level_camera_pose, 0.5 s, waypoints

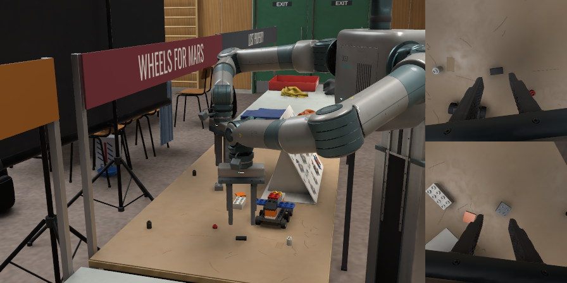R 33 522 1630, 0 100 0, -45 0 89, 52. L 79 565 1242, 1 100 0, -100 1 8, 52. Base. Camera 623, 0 26 97, 100 1 0
R508630658500600500455500589052 L520641561501600500400501508052 B500500500

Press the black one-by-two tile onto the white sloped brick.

L519642560501600500400501508052
